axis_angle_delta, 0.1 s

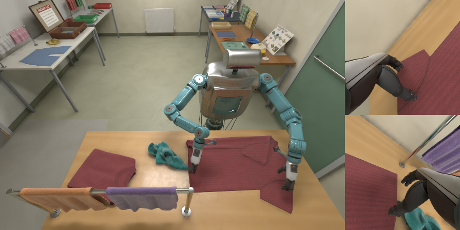R 614 -296 883, 0 0 -100, 91 -42 0, 80, tips 15 -1 124, 21 94 125, 4 94 125. L 705 198 873, 0 0 -100, -98 17 0, 80, tips 15 1 125, 22 -94 126, 4 -94 125. Base. Camera 1061 -435 1793, -70 0 -72, 1 100 -1

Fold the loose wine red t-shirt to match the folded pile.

right position: 0.0 0.0 0.0; rotation: -0.02 -0.23 0.97 0.1; gripper: 8.0; thumb: 0.0 0.1 0.0; index: 0.0 0.0 0.0
left position: 0.0 0.0 0.0; rotation: -0.12 -0.28 -0.95 0.1; gripper: 8.0; thumb: 0.0 0.0 0.0; index: 0.0 0.1 0.0; middle: 0.0 0.1 0.0
base: 0.2 0.0 0.0
